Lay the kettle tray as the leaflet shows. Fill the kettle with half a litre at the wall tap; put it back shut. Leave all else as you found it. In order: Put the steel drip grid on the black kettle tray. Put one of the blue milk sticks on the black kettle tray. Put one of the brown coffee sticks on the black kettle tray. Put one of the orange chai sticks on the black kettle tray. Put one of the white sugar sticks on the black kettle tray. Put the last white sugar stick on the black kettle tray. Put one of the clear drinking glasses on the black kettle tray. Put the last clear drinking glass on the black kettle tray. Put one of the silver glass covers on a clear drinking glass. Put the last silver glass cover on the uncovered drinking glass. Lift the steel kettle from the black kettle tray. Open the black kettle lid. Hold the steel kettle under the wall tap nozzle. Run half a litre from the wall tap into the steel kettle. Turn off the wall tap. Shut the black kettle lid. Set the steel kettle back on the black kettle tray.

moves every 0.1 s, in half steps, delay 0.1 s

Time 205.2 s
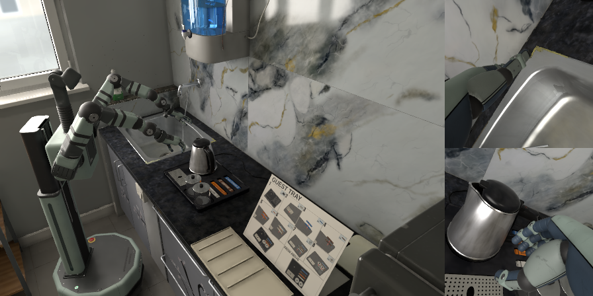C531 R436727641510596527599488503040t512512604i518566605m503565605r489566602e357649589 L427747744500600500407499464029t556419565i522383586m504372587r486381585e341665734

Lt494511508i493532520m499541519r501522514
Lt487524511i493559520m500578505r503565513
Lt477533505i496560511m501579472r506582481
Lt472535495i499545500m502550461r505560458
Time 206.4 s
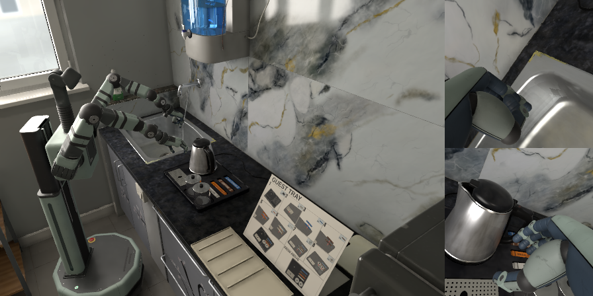C531 R444727633515593534599484500055t512506604i518574605m503574605r489574602e361651581 L429744737506599490409502459000t518463568i514460604m505464563r491466556e340665735

R579512426517502491500 L520468429475484482500
R582516433517502491500 L524468428473484482500
R588518437515502491500 L532468424474484480500
R589518443517504491500 L537466421474484480500
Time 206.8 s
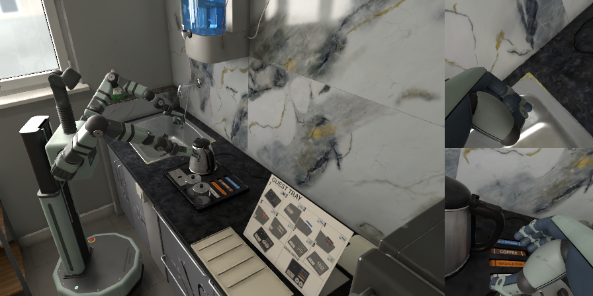C531 R460730620520587544598479497060t513503604i518576605m504576605r489576602e372662569 L434737723520595475414505449000t518463568i515460604m505464563r491466556e340664734

R584520455519508494500 L541466419475486482500
R575522466520512496500 L543464417475486482500
R550516484518512498500 L543464417474484480500
R522508498514512499500 L539466419474484480500
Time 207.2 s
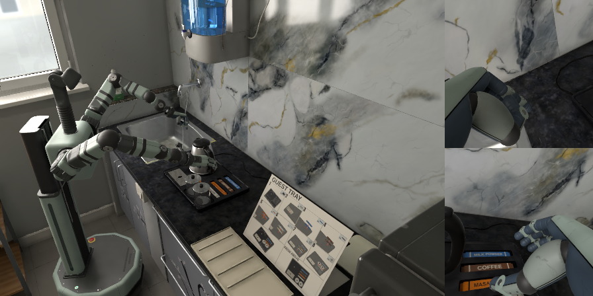C531 R478735612526580554597477488060t513503604i518576605m504576605r489576602e381675566 L445730704537585462422506438000t518463568i515460604m505464563r491466556e346663728

R506500504510510499500 L535464419474486480500
R498500506508508499500 L533466420474486480500
R495502508510510499500 L529468422473486482500
R491502511512512501500 L522472430477486484500
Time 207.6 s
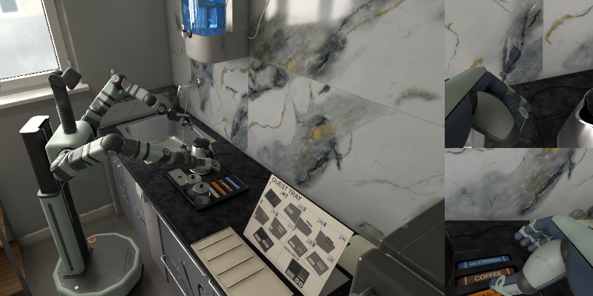C531 R480735613531575559595478479060t513503604i518576605m504576605r489576602e382676566 L453722686553569451430503429000t518463568i515460604m505464563r491466556e354662719

R480502518516516501500 L515478443481488486500
R470498526520522500500 L508482458487492489500
R459498531522526500500 L502490480493496493500
R449496534522526500500 L498496496
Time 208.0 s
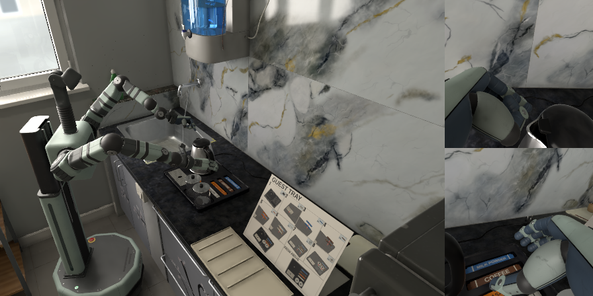C531 R476736617539567563591482463060t513503604i518576605m504576605r489576602e380673566 L457718675563558448436500423000t518463568i515460604m505464563r491466556e357662713

R445496533524528498500
R445496531524528498500
R447494528524526498500
R452494524524526498500
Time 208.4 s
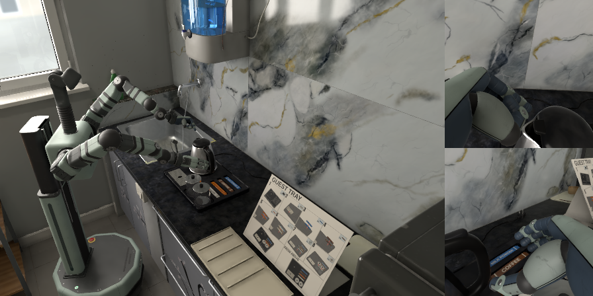C531 R464735625554553565580492440060t513503604i518576605m504576605r489576602e379670569 L457718675563557447436500423000t518463568i515460604m505464563r491466556e357662714

R462496517520522498500
R477498508516516497500
R488500503512510497500
R494500501506506499500 L498498498
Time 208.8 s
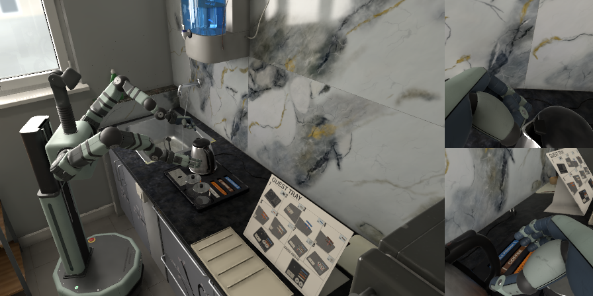C531 R459734628564544564571499430060t513503604i518576605m504576605r489576602e380671573 L457718675563557447436500423000t518463568i515460604m505464563r491466556e357662714

R496500500504504498500
hold
hold
Rt502502500i500502500m500502500r500502500
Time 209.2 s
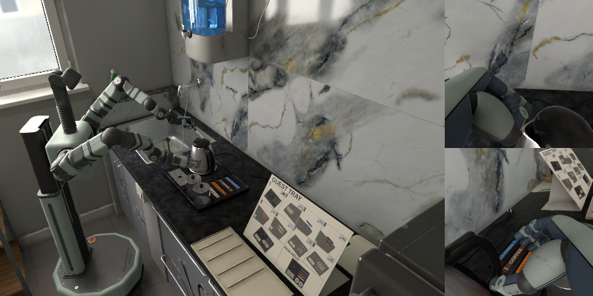C531 R459734628565542563570500428060t513503604i518576605m504576605r489576602e380672573 L457718675563557447436500423000t518463568i515460604m505464563r491466556e357662713

Rt514504500i500505500m500507500r500507500
Rt514504500i500505500m500507500r500507500
Ri500505500
hold
hold
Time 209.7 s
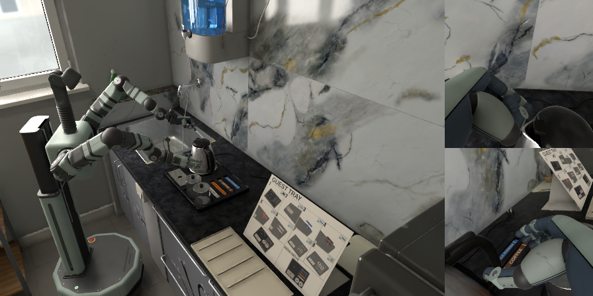C531 R459734628565542563570500428063t526507604i518582605m503583605r489583602e380672573 L457718675563557447436500423000t518463568i515460604m505464563r491466556e357662713

hold
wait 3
R517512508502502498500
R539526517504502496500
R556540527504502494500
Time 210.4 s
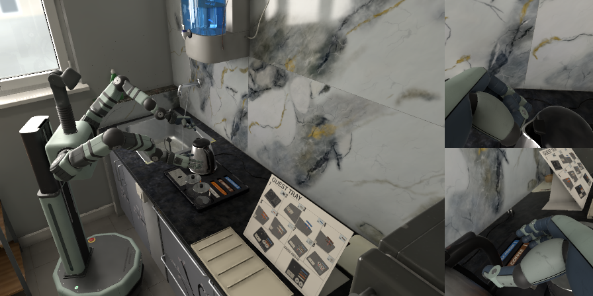C531 R463737630566540563569500428063t527507604i518583605m503583605r489583602e383675576 L457718675563557447436500423000t518463568i515460604m505464563r491466556e357662713

R564544531507502493500
R556534529509502491500
R542520522511500487500
R531510517513500485500
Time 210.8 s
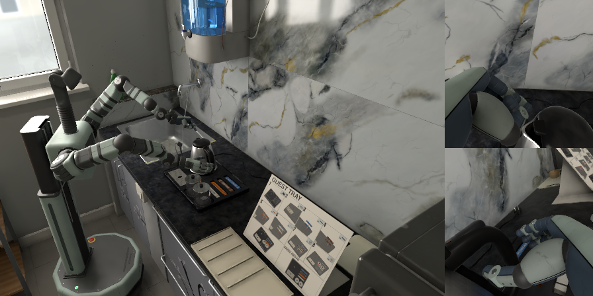C531 R476744636569532565569500427063t527507604i518583605m503583605r489583602e388687584 L457718675563557447436500423000t518463568i515460604m505464563r491466556e357662713

R525504514513500485500
R523504512513500487500
R523504512511500487500
R523504512511500489500
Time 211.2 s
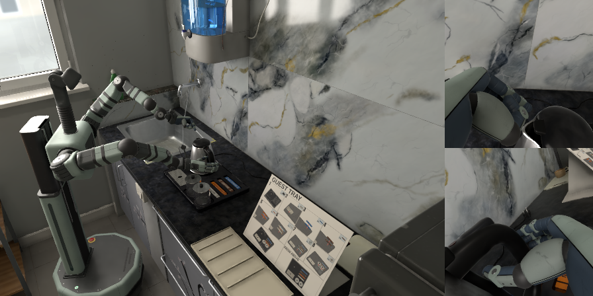C531 R482745639572518567569500427063t527507604i518583605m503583605r489583602e390695588 L457718675563557447436500423000t518463568i515460604m505464563r491466556e357662714

R521504512511500489500
R517502511509500491500
R515500509507500491500
R513500509507500491500
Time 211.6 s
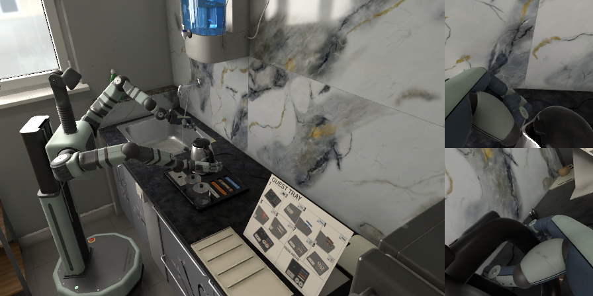C531 R487745642573508568569500427063t527507604i518583605m503583605r489583602e391701592 L457718675563557447436500423000t518463568i515460604m505464563r491466556e357662714

R513500509509500493500
R513500509507500493500
R511500507506500495500
R504500504504500496500
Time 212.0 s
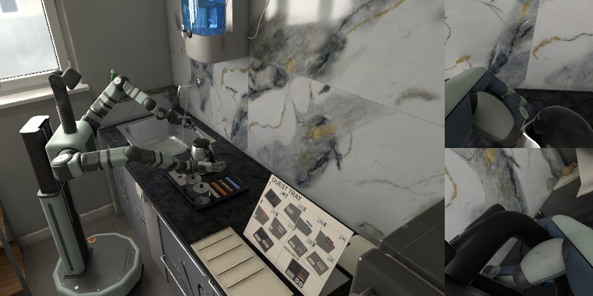C531 R490746645573501569569500427063t527507604i518583605m503583605r489583602e391708595 L457718675563557447436500423000t518463568i515460604m505464563r491466556e357662714

hold
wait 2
R498498498
Rt500503500i500495500m500494500r500494500
Rt499517500i500485501m500483500r500481500
